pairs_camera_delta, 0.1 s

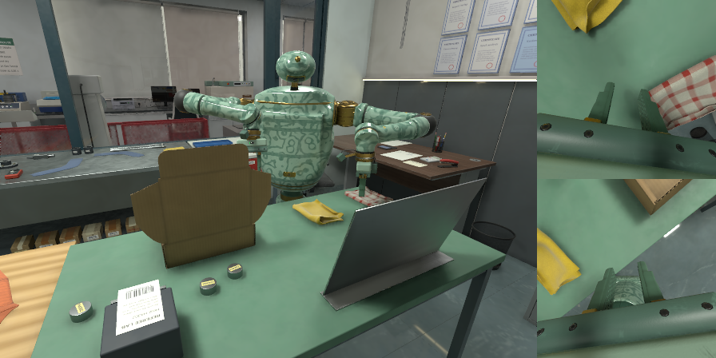R -57 -27 1019, 4 100 5, -100 4 3, 32. L 352 46 1015, 4 95 32, 34 -31 89, 35. Base. Camera 475, 1 -94 -34

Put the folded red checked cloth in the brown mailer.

R: position x=-54 y=-17 z=+5 rotation rx=+1.5 ry=+4.1 rz=+2.0 grip=+7 | L: position x=+20 y=-8 z=+8 rotation rx=+1.0 ry=-8.8 rz=-2.6 grip=+4 | base forward=+0 left=+0 turn_left=+0.0
